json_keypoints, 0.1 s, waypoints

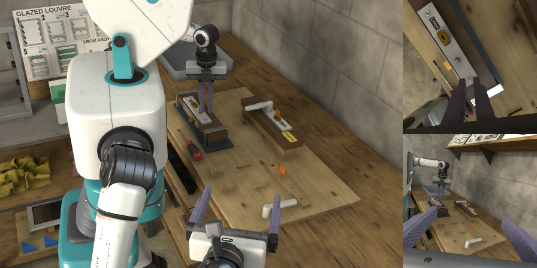R 266 -304 311, 42 90 -7, 91 -42 5, 128. L 331 349 132, 0 1 -100, 98 -21 0, 15. Base. Camera 48 -974 933, 16 81 -56, 98 -20 0
{"right": {"points": [215.4, -413.0, 319.7, 198.6, -273.5, 307.7, 332.9, -335.3, 315.1]}, "left": {"points": [330.2, 348.1, 252.3, 347.6, 345.3, 132.4, 313.7, 352.6, 132.3]}, "base": [0.0, 0.0, 0.000]}

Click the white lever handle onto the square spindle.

{"right": {"points": [216.1, -412.3, 319.8, 199.7, -272.8, 307.7, 333.8, -334.9, 315.2]}, "left": {"points": [329.4, 348.0, 290.6, 347.0, 344.9, 170.7, 313.1, 352.2, 170.5]}, "base": [-0.1, 0.0, 0.000]}
